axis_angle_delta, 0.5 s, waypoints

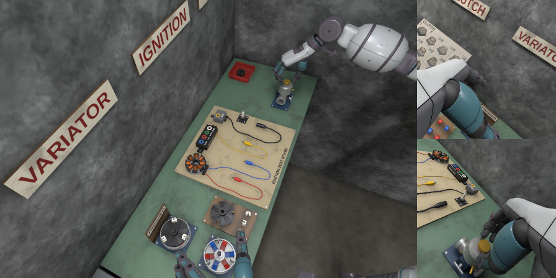R 420 -782 133, 2 0 -100, 99 16 2, 35, tips 22 30 153, 33 86 155, 9 86 154. L 597 5 315, 47 -75 -47, -86 -52 -3, 119, tips 21 13 152, 30 -130 154, 6 -130 154. Base. Camera 537 133 921, 17 -56 -81, -98 -20 -7

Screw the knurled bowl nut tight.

right position: 0.2 0.1 -0.1; rotation: -0.01 -0.01 1.00 52.0; gripper: 2.5; thumb: 0.0 0.5 0.0; index: 0.0 -0.7 0.0; middle: 0.0 -0.5 0.0
left position: 0.0 0.0 0.0
base: 0.0 0.0 0.0
